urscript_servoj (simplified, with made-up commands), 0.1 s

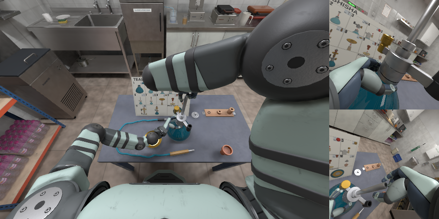R joints 151 -13 44 101 70 -40 59, 453 -96 1079, -1 -2 -100, 41 -91 2, 21, tips 13 16 104, 12 62 105, 6 36 62, -8 34 55. L joints 60 23 57 97 -46 24 -39, 453 -95 847, 9 -97 -22, -100 -9 0, 50, tips 14 -10 104, 18 -70 106, 4 -76 105, -10 -85 102. Torso joints 736. Base. Head 0 55. Camera 126 2 1459, 57 0 -82, 0 -100 0
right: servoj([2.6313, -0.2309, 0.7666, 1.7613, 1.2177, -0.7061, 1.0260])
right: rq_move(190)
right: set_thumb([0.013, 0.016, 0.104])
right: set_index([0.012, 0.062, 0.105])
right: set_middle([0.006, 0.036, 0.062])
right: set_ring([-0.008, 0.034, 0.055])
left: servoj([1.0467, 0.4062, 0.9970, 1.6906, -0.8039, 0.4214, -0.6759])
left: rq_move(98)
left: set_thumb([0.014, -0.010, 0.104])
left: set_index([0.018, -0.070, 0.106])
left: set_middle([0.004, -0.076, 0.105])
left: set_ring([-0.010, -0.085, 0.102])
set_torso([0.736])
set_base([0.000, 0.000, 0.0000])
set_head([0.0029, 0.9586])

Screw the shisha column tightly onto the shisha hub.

right: servoj([2.6382, -0.2150, 0.7713, 1.7820, 1.2037, -0.6839, 1.0160])
right: set_index([0.013, 0.062, 0.105])
right: set_ring([-0.008, 0.034, 0.056])
left: servoj([1.0434, 0.4017, 0.9973, 1.6862, -0.8063, 0.4193, -0.6778])
left: rq_move(144)
left: set_thumb([0.011, -0.038, 0.098])
left: set_index([0.018, -0.054, 0.104])
left: set_middle([0.004, -0.066, 0.104])
left: set_ring([-0.011, -0.079, 0.103])
set_base([0.000, 0.000, 0.0005])
